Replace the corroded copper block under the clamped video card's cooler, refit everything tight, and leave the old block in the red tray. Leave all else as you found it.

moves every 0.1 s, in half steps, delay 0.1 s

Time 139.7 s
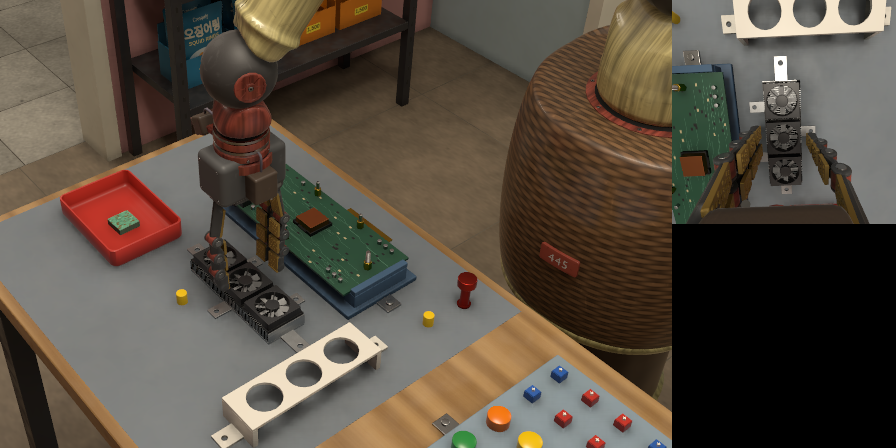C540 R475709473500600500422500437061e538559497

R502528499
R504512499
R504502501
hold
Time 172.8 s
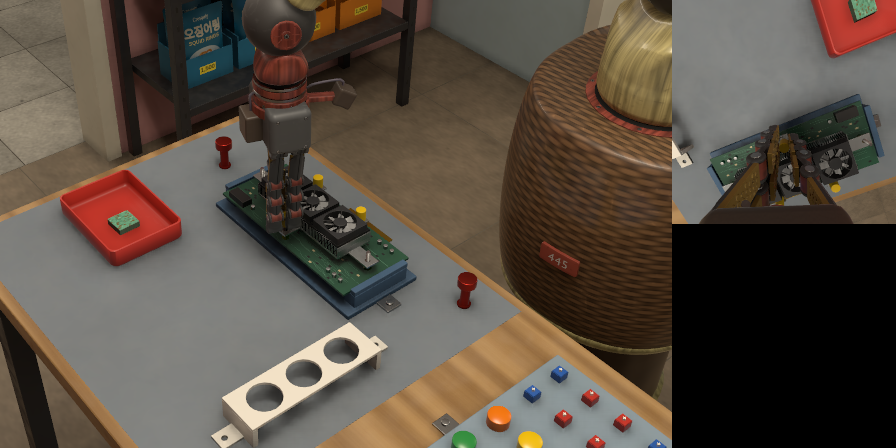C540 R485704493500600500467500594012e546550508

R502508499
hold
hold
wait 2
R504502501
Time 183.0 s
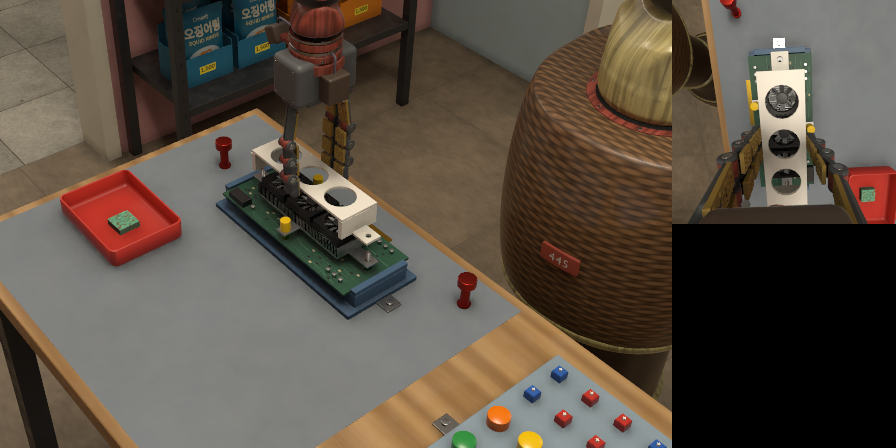C540 R495694501501600500422500437057e558541514

R504510499501500502500
hold
hold
hold
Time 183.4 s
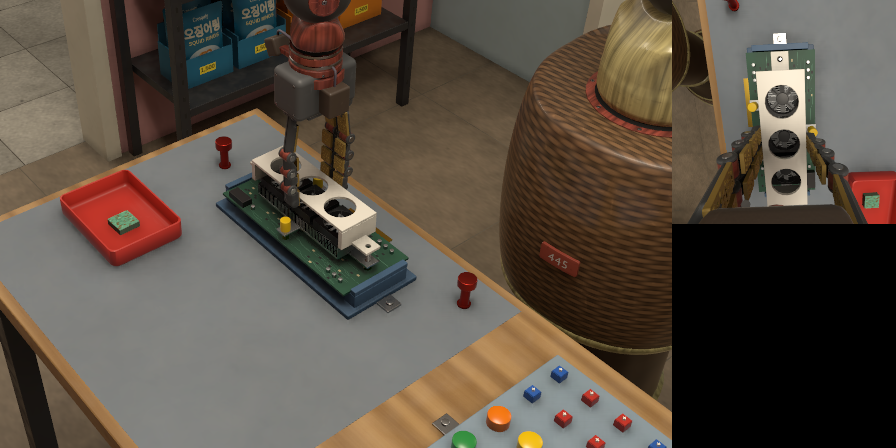C540 R495697501500600500422500437057e556543513

hold
hold
hold
R504496499
hold
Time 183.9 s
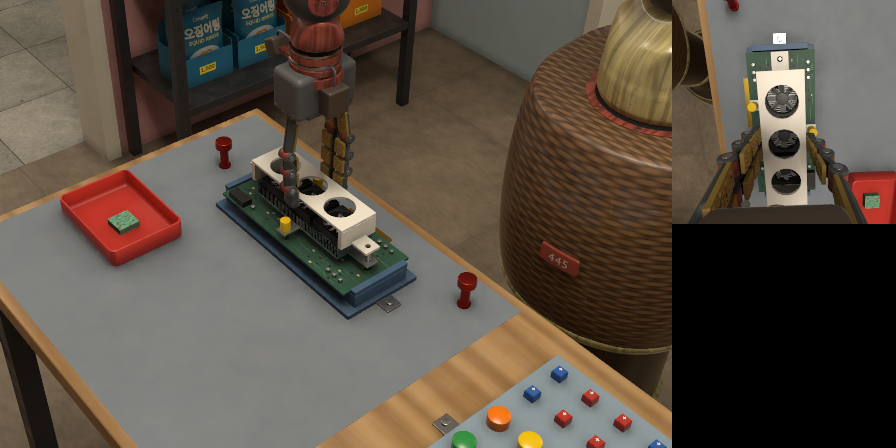C540 R495697501500600500422500437057e556543513

hold
R502498499
hold
hold
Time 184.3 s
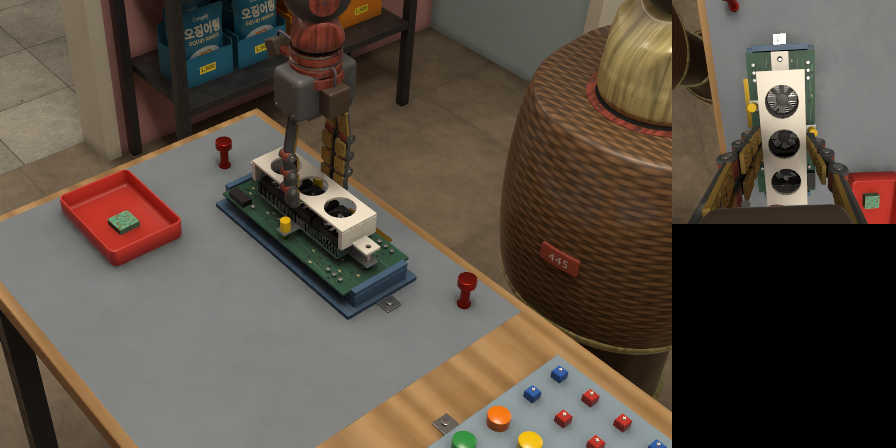C540 R495697501500600500422500437057e556543513

R502498499
R504502499
R504504499
R502506499
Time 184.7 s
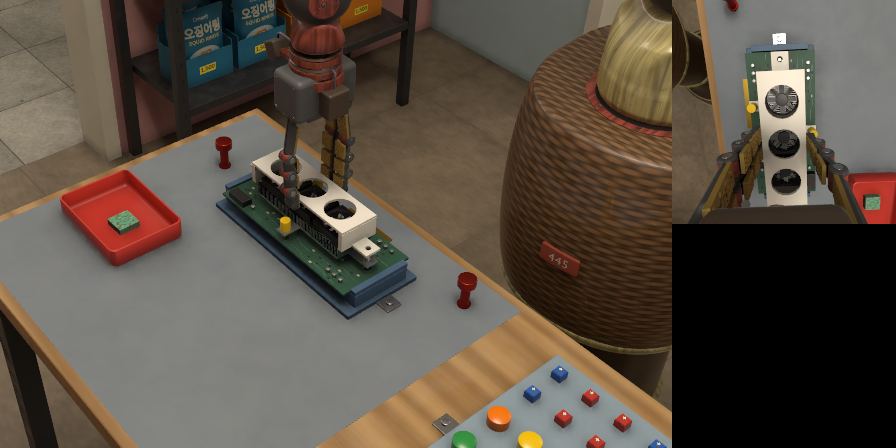C540 R496698501500600500422500437057e555544513

R502506499
R502504499
hold
hold
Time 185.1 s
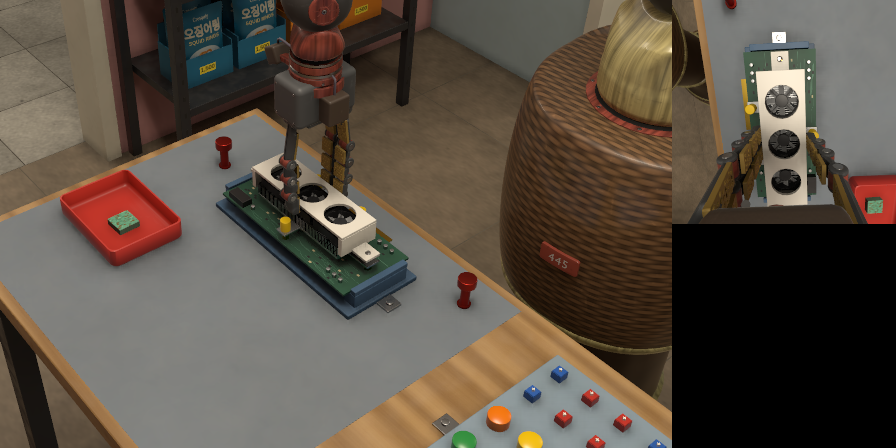C540 R495700501500600500422500437057e554544513

hold
hold
R502496501
hold
R504496501
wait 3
R502500499
R502504499
R502506499
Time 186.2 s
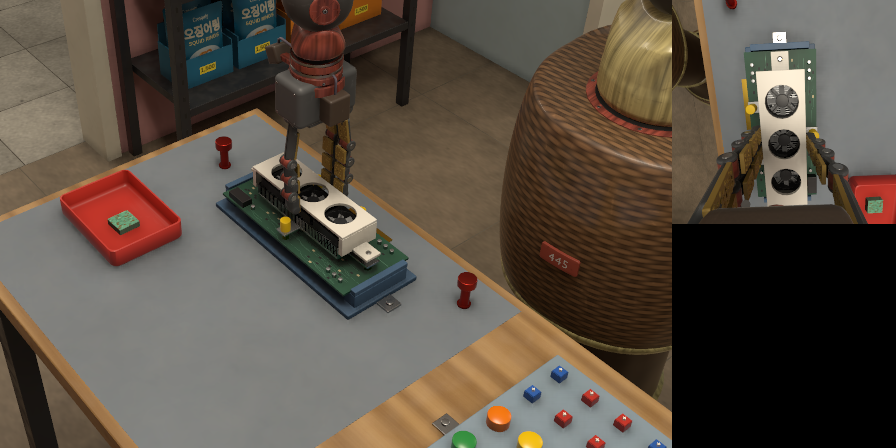C540 R496700501500600500422500437057e554544513

R502506501
R502504501
R504502501
R504500499
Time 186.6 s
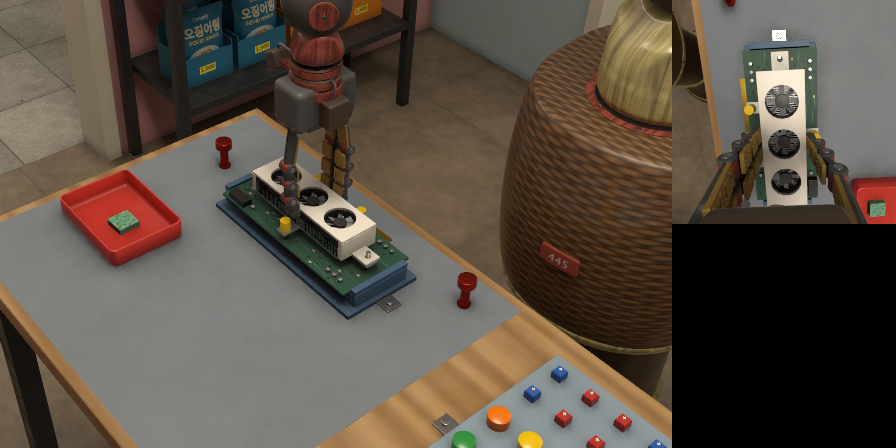C540 R495702501500600500422500437057e553546512

hold
hold
R502500499500500500516
hold
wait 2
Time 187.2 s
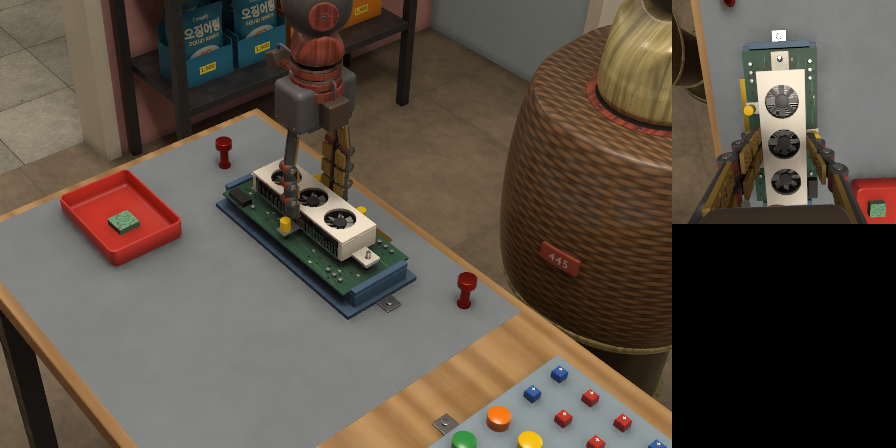C540 R496702501500600500422500437057e553546512

hold
hold
R504492501
R504472501
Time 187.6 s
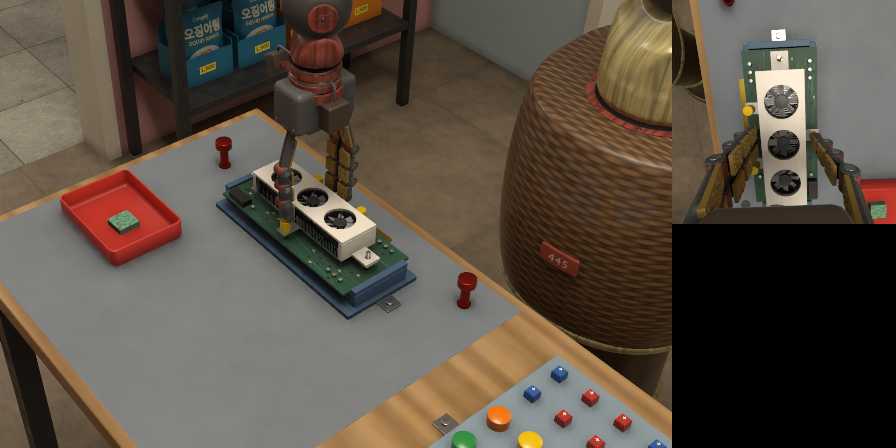C540 R495702501500600500422500437073e553546512

R506450498500498500469
R524446487500490500500
R549458474500480500500
R581478455500472500500
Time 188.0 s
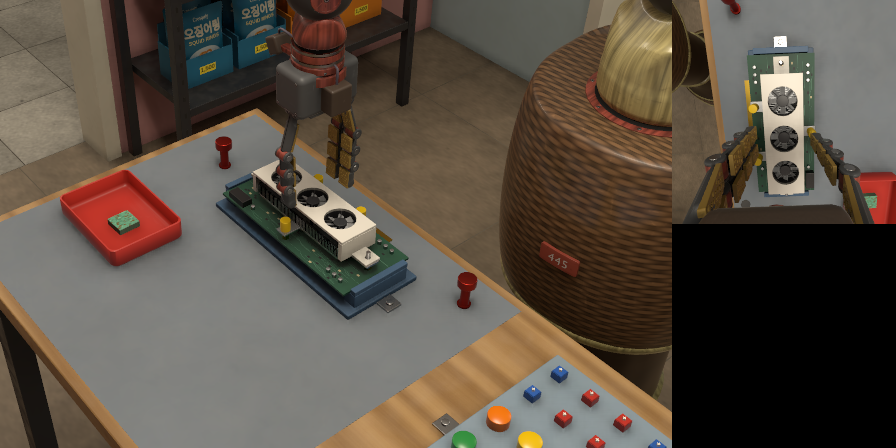C540 R498694499500600500425500434073e561540513

R600488442500468500500
R613496434500466500500
R613496434499464498500
R613500434499464498500
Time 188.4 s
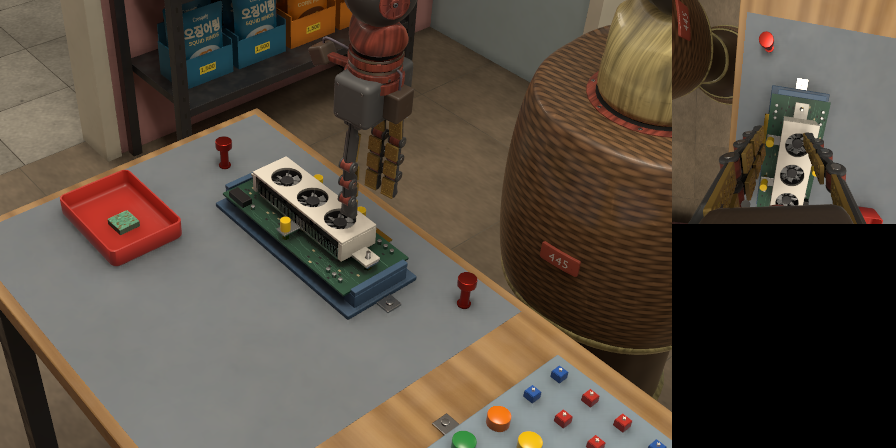C540 R517692488499600500441500419045e574536509

R611506437499464498500
R602524441498466499500
R588540449497466497500
R559550467497468497500
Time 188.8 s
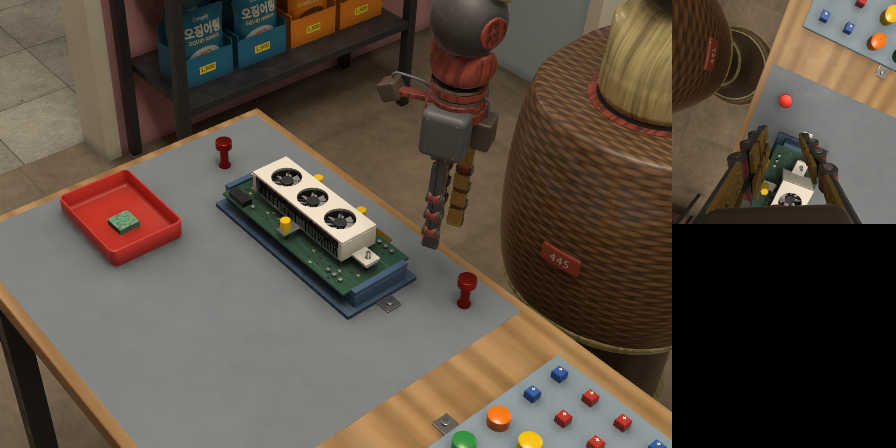C540 R536694476499600501460500408042e581535505

R531548483498474499500
R509530495498484499500
R502510501
hold
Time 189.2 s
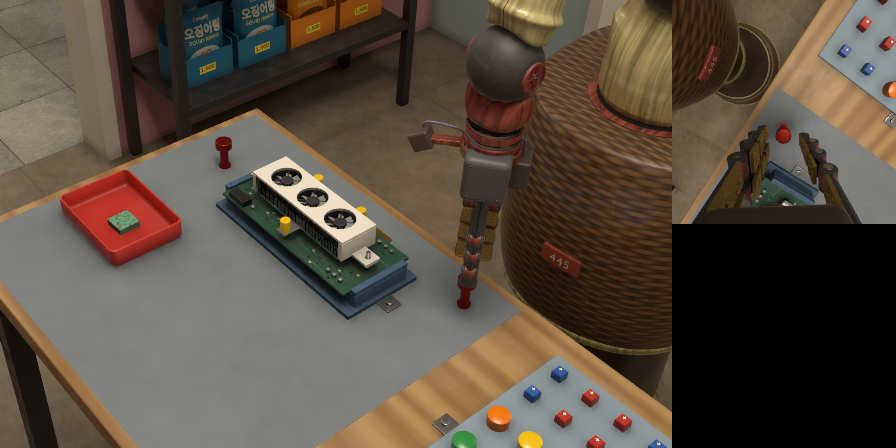C540 R544704471500600500478500403042e578539499

hold
hold
hold
hold
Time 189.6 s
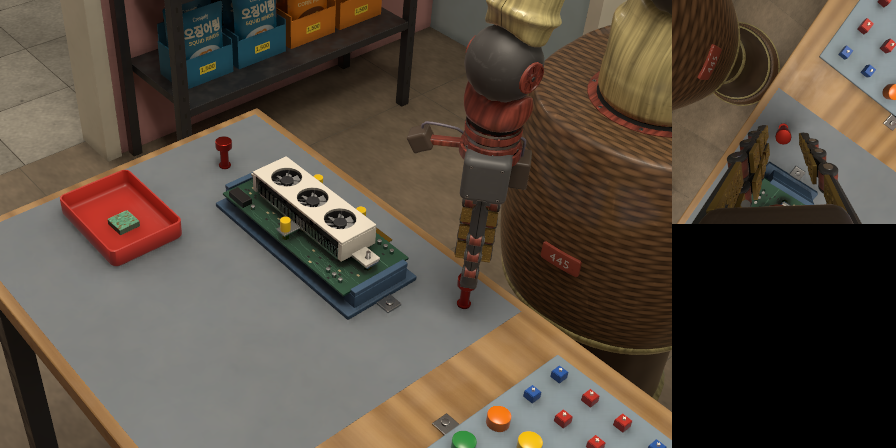C540 R544703471500600500478500403042e578539499

R499498502
R499498502
R499498502
hold
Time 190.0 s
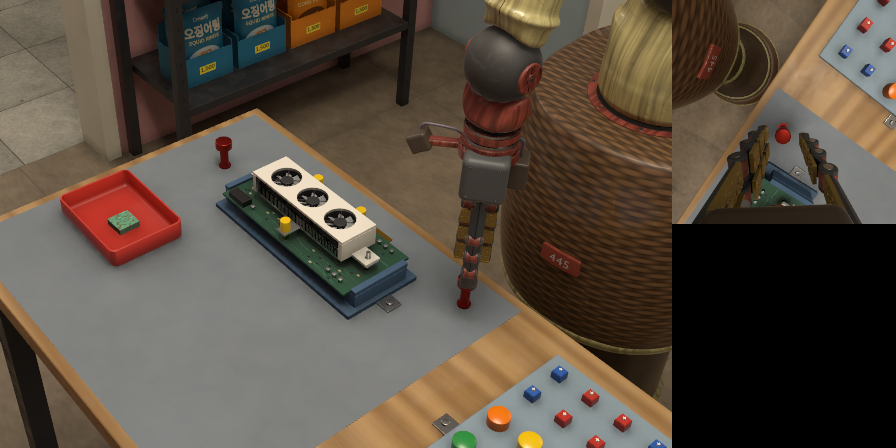C540 R544704471500600500478500403042e578539499

hold
R501514504
R499530504
R499534504
R498520501
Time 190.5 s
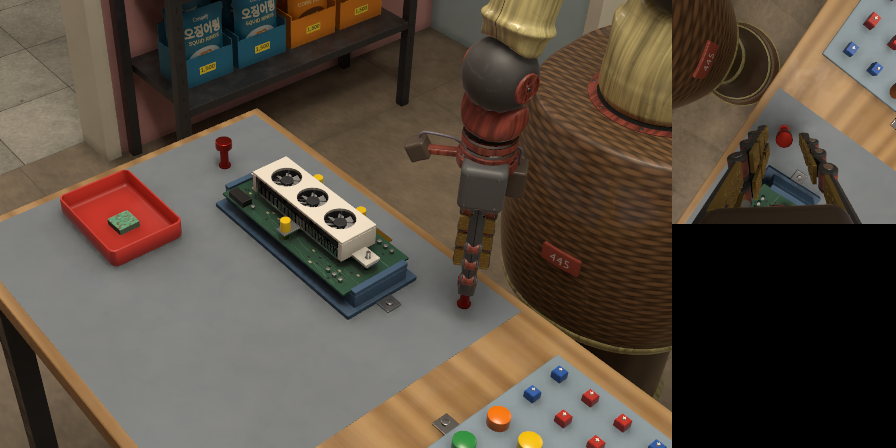C540 R544709472500600500478500403042e574542496

R501508502
R503500503
hold
R501496502500500500471
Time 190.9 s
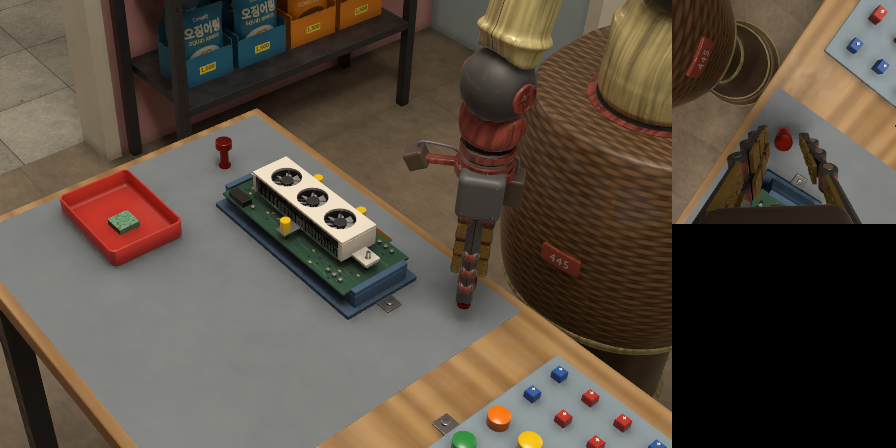C540 R544710472500600500478500403042e573543495

hold
hold
hold
hold
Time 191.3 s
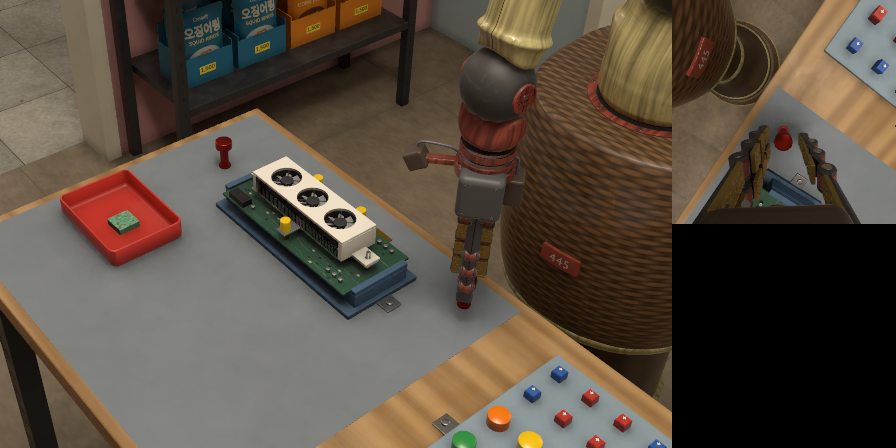C540 R544710472500600500478500403037e573543495

hold
hold
hold
hold
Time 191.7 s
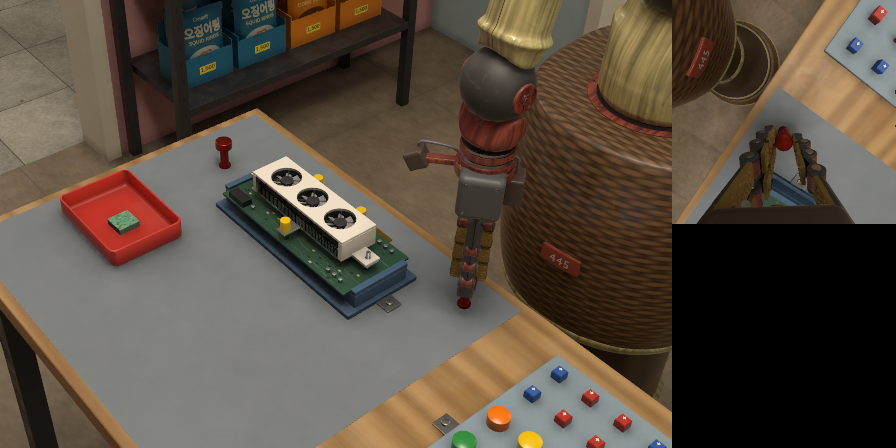C540 R544710472500600500478500403023e573543495

hold
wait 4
R501498504
hold
hold
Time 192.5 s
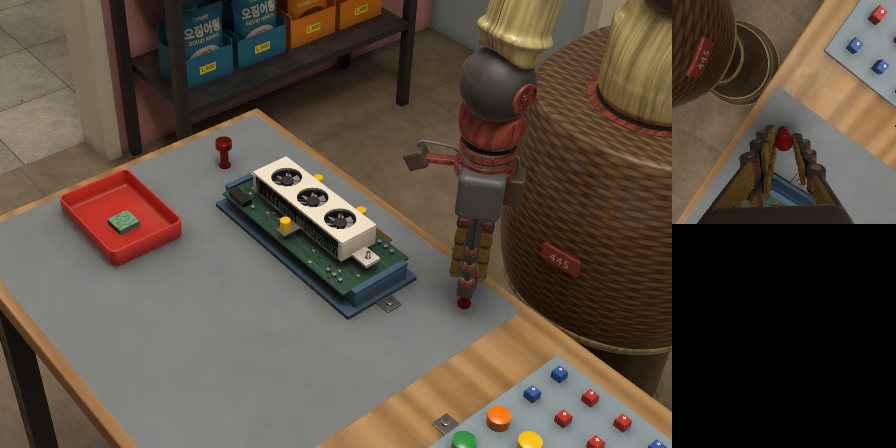C540 R544710472500600500478500403023e573543495

hold
R501486502
R501472502
R497444503500494500500
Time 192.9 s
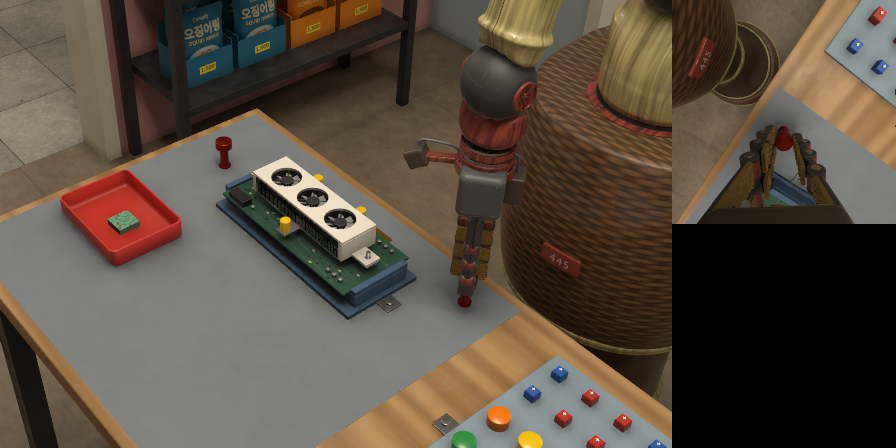C540 R544709472500600500478500403023e574542496

R491422506500486500500
R472406510500480500500
R452410513500478500500
R428426517502478499500
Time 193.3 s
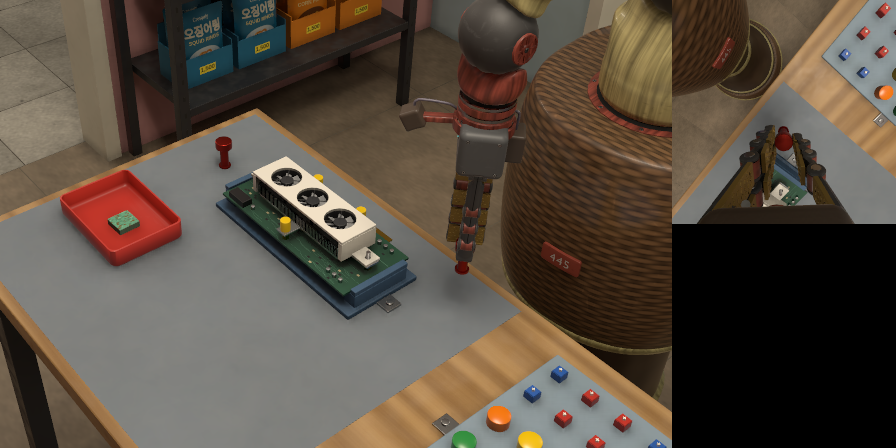C540 R539691473500600499489499401023e584533506

R411446522502478499500
R401468525502478499500
R402486527500478500500
R421508523501478502500
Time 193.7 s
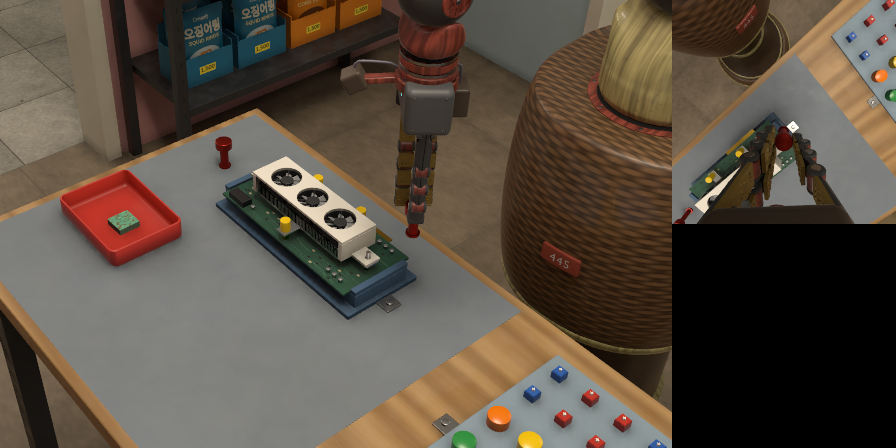C540 R523684477501600500503500400023e581532508

R446524517501482502500
R474542509501488504500
R491550505
R502538501
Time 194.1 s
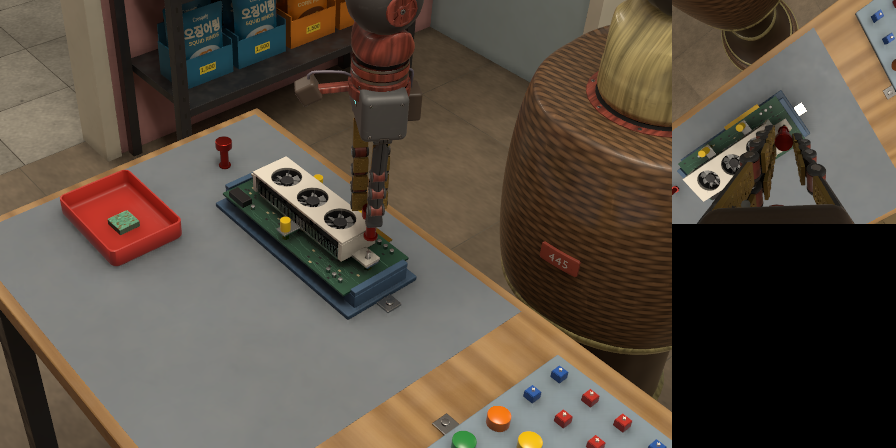C540 R513690480501600500513500401023e571536506

hold
R502498501500500500500
hold
hold
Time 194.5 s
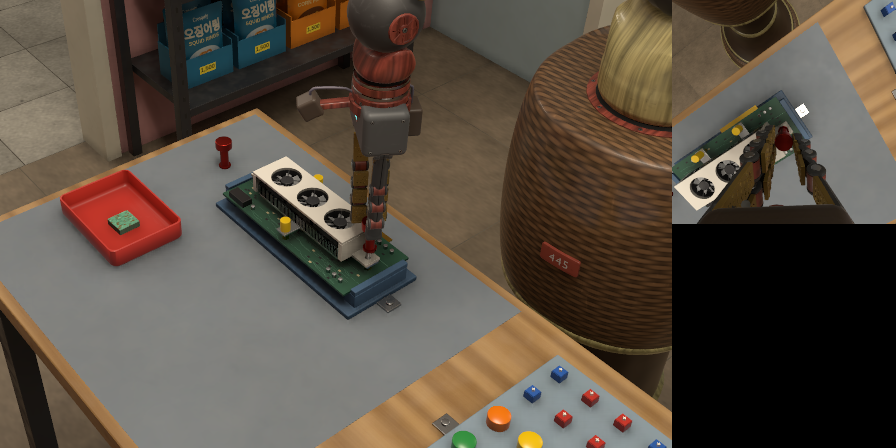C540 R513694480500600500514500401023e568538505

R499498498
R499498496
R501502498
R502506499
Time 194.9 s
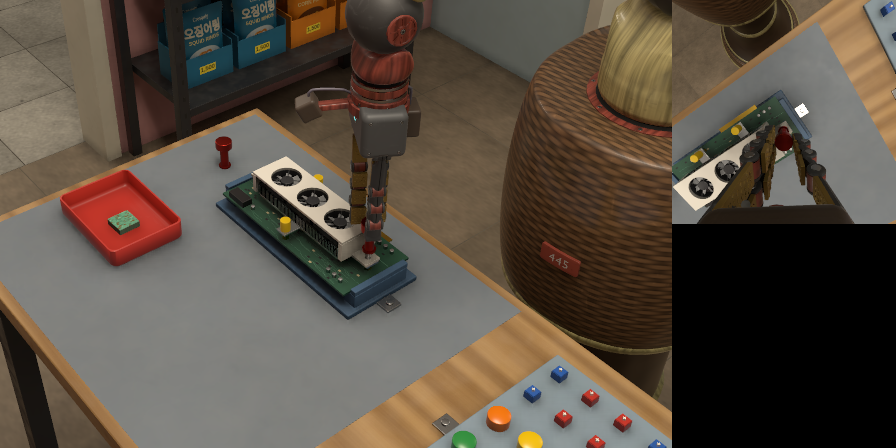C540 R513694479500600500513500401023e567539504

R502508501
R502506501
hold
hold
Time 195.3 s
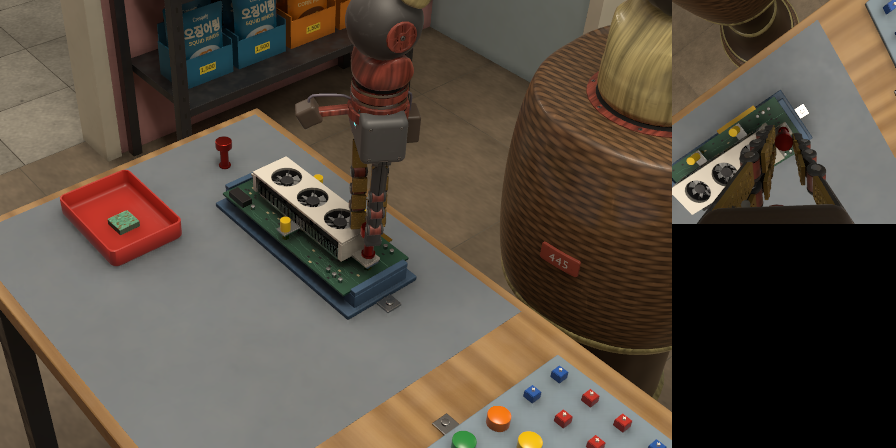C540 R513696479500600500513500401023e566539504

hold
hold
R501502502
R501506502500508500500
R502504501500548500500
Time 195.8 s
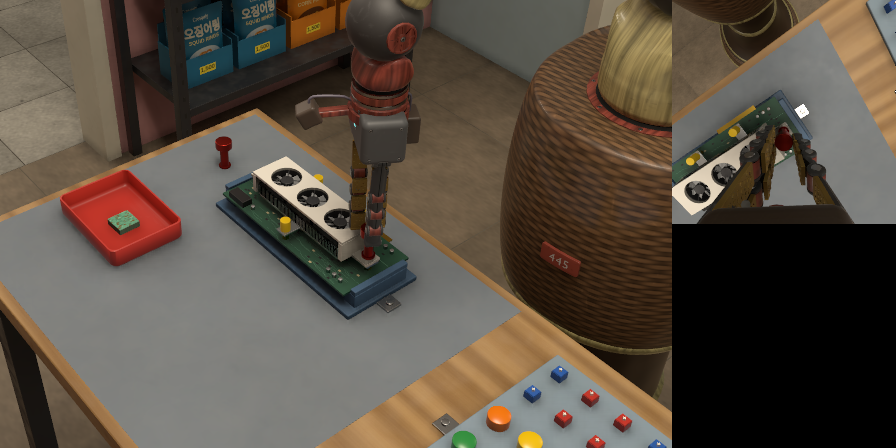C540 R513696480500600500513500401023e566540504

R502504501500594500500
R502504501500622500500
R501504502500628500500
R501504502500628500500
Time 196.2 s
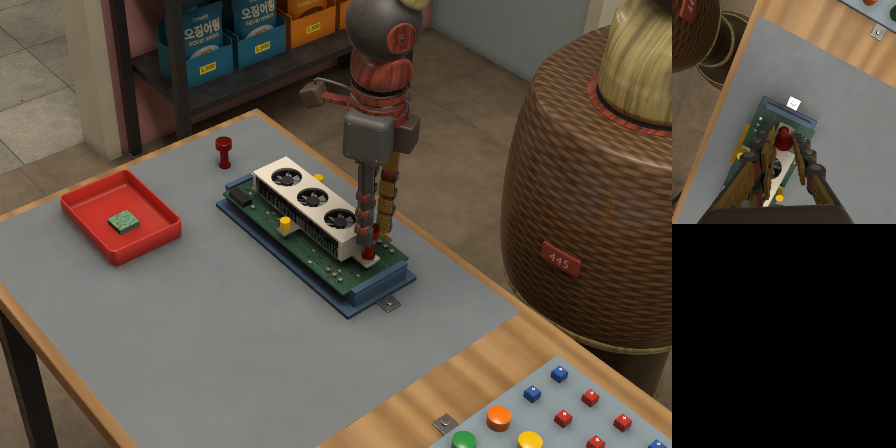C540 R513696480500600500452500412023e566540504

R501504502498628501500
R501504502498628501500
R501504502498628501500
R501504502500628500500
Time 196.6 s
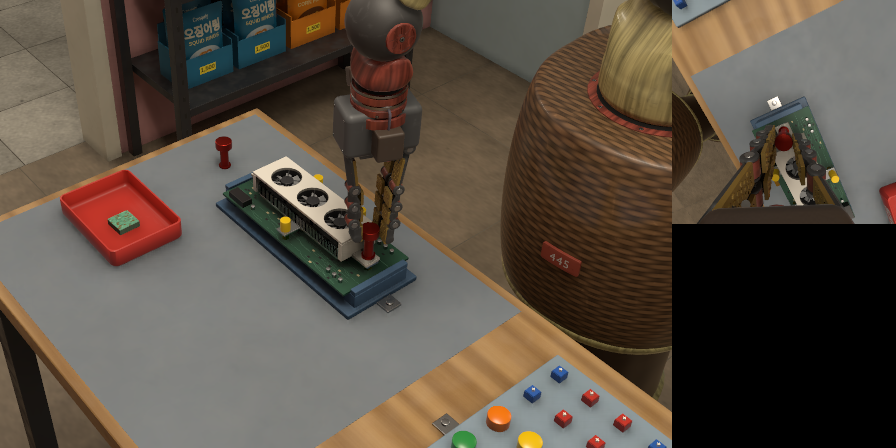C540 R513696480500600500400500492023e565540504

R501504502500628500500
R501504502498628501500
R501504502498628501500
R501504504498628501500
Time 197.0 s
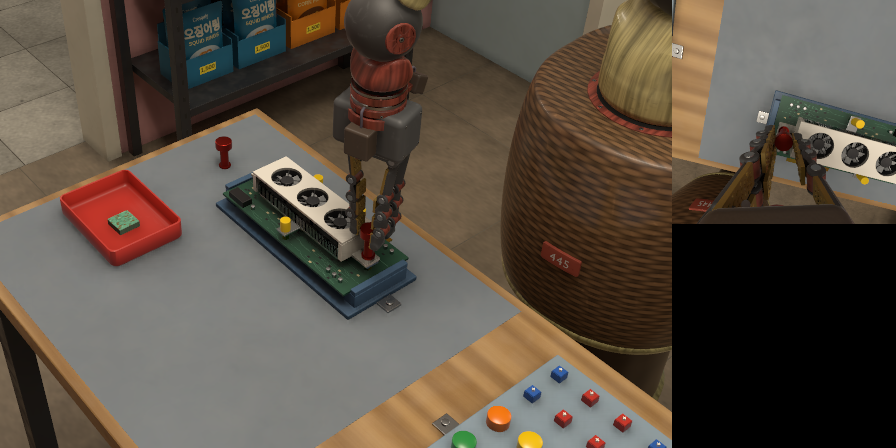C540 R513696480500600500430500571023e565540504

R501504504500628500500
R501504504500628500500
R501504504500628500500
R501504504500628500500
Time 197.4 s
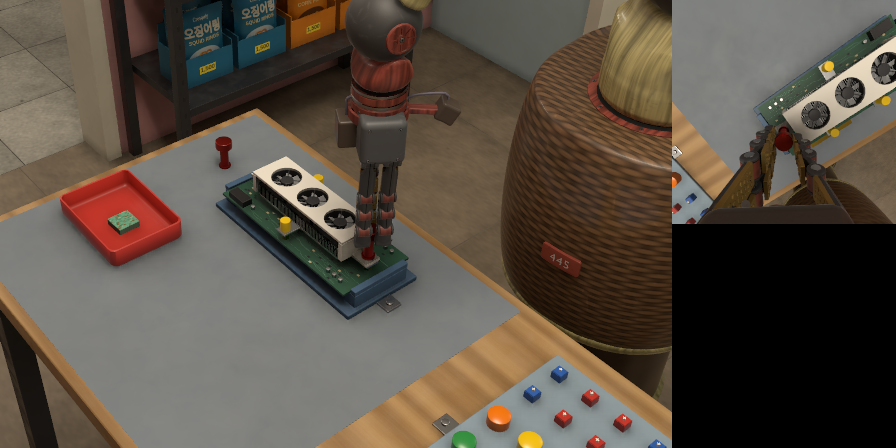C540 R513697480500600500510500600023e565540504

R503504503500628500500
R503504503500628500500
R503504503500628500500
R503504503500628500500
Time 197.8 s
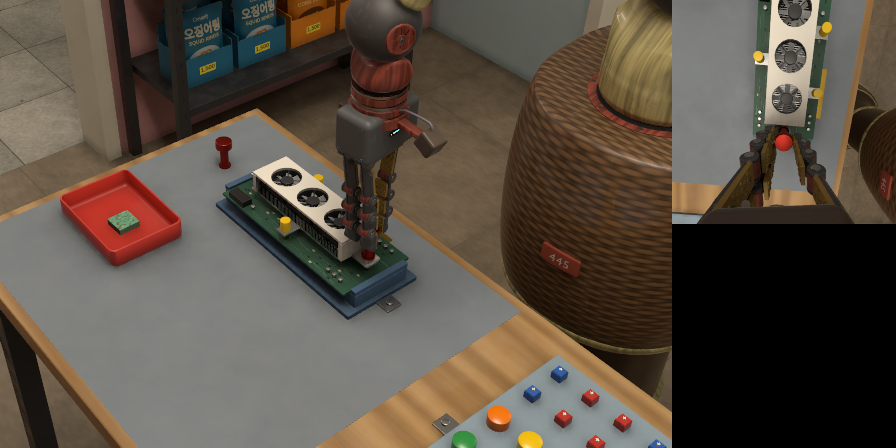C540 R513697480501600500583499556023e565540504

R503504503500628500500
R503504503501628502500
R502504501500628500500
R502504501500628500500
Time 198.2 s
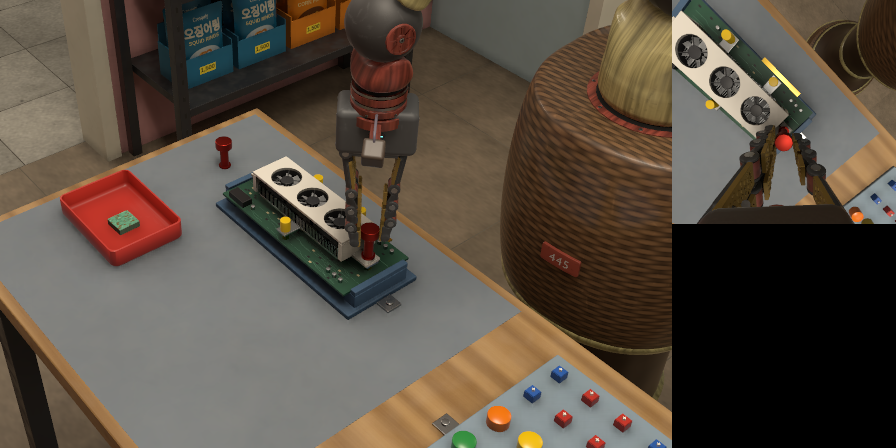C540 R513697479501600500596500472023e565540504

R502504501500620500510
R502504501500578500500
R502504501500534500500
hold
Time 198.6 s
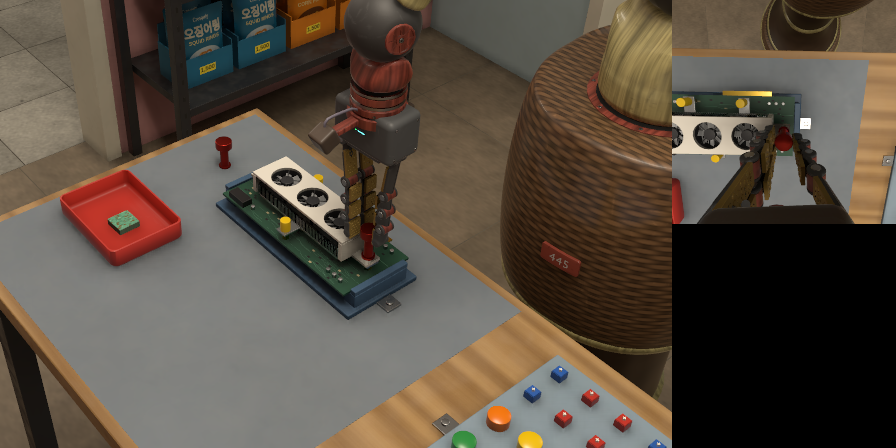C540 R513697479500600500566500425023e565540504

hold
hold
R503496503501492502500
R503496503501452502500
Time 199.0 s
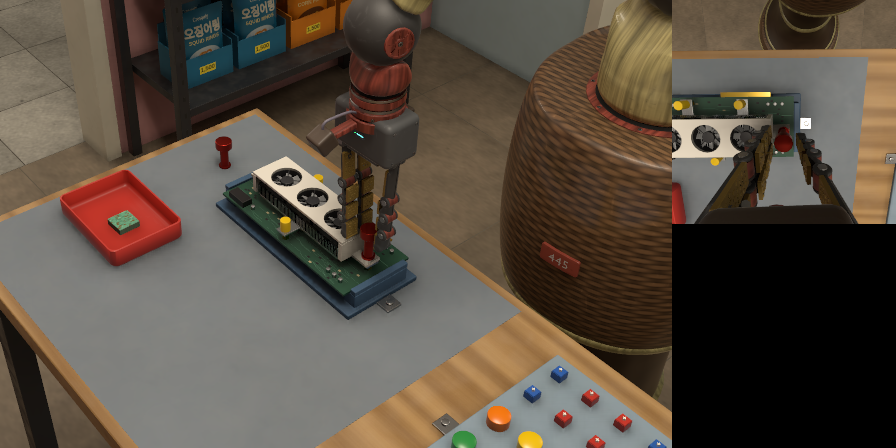C540 R513698479500600500567500426033e565540503

R502496501500408500500
R502496499500380500500
R501498502500376500500
R502498501500374500500
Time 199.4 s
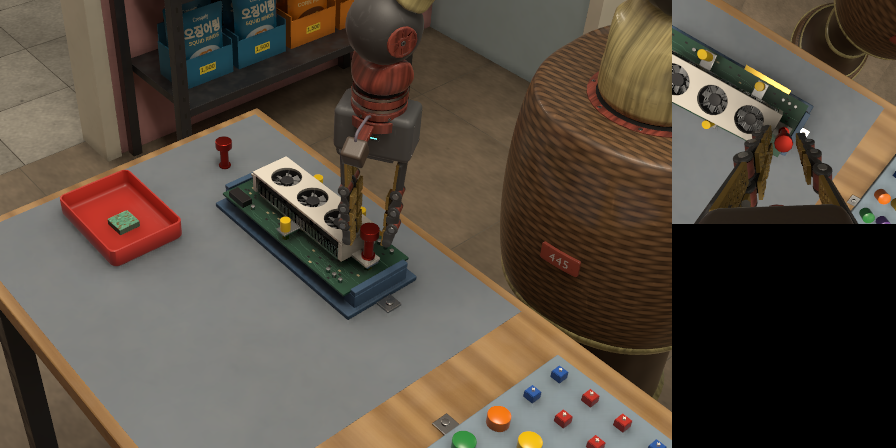C540 R513697479500600500599500489033e565540503

R502498501500376500500
R501496502500374500500
R501496502500374500500
R501496502500374500500
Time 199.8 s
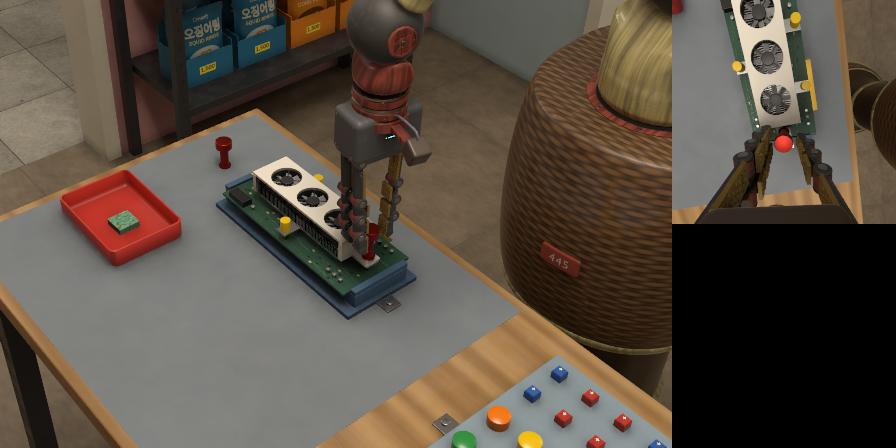C540 R513697480500600500580500561033e565540503

R501498502500376500500
R501498502502376499500
R502498501502376499500
R502496501500376500500
